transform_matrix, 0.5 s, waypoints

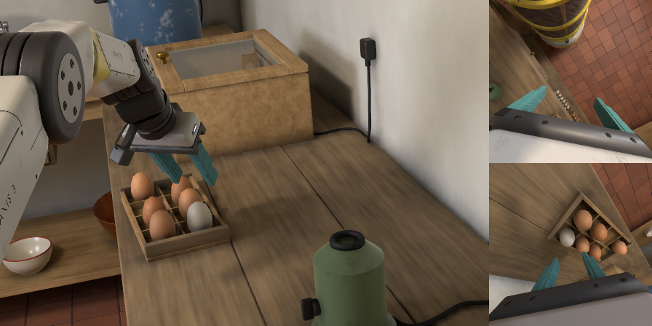R 864 192 115, 56 10 -82, -18 98 -1, 53. L 539 263 283, 0 0 -100, 0 100 0, 110. Camera -31 -561 589, 75 54 -37, 55 -83 -11
right matrix: -0.811 -0.178 0.557 0.864 -0.150 0.984 0.097 0.192 -0.565 -0.005 -0.825 0.115; gripper: 0.053
left matrix: -1.000 0.000 -0.001 0.539 0.000 1.000 -0.001 0.263 0.001 -0.001 -1.000 0.283; gripper: 0.110

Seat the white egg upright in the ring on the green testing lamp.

right matrix: -0.803 -0.188 0.565 0.869 -0.152 0.982 0.111 0.194 -0.576 0.004 -0.817 0.046
left matrix: -1.000 0.000 -0.001 0.539 0.000 1.000 0.000 0.263 0.001 0.000 -1.000 0.283
